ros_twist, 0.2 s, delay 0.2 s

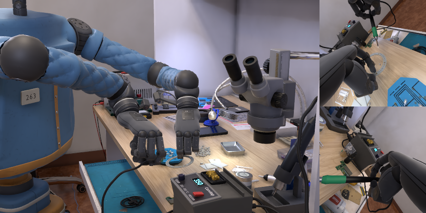R 566 -108 88, 13 -25 -96, 90 -38 22, 0, tips 16 35 106, 25 54 108, 6 44 69, -12 33 68. L 569 95 40, 2 -1 -100, -47 88 -2, 0, tips 17 -35 108, 24 -52 109, 6 -44 70, -13 -41 62. Camera 1034 -947 483, -44 86 -25, 89 46 -1

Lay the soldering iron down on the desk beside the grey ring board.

right_twist: {linear: {x: -0.029, y: -0.031, z: 0.006}, angular: {x: 0.00, y: 0.00, z: 0.00}}
right_gripper: {position: 0.000}
right_thumb: {thumb_x: 0.000, thumb_y: 0.000, thumb_z: 0.000}
right_index: {index_x: 0.000, index_y: 0.000, index_z: 0.000}
right_middle: {middle_x: 0.000, middle_y: 0.000, middle_z: 0.000}
right_ring: {ring_x: 0.000, ring_y: 0.000, ring_z: 0.000}
left_twist: {linear: {x: -0.123, y: 0.144, z: 0.003}, angular: {x: -0.04, y: -0.01, z: 0.00}}
left_gripper: {position: 0.000}
left_thumb: {thumb_x: 0.000, thumb_y: 0.000, thumb_z: 0.000}
left_index: {index_x: 0.000, index_y: 0.000, index_z: 0.000}
left_middle: {middle_x: 0.000, middle_y: 0.000, middle_z: 0.000}
left_ring: {ring_x: 0.000, ring_y: 0.000, ring_z: 0.000}
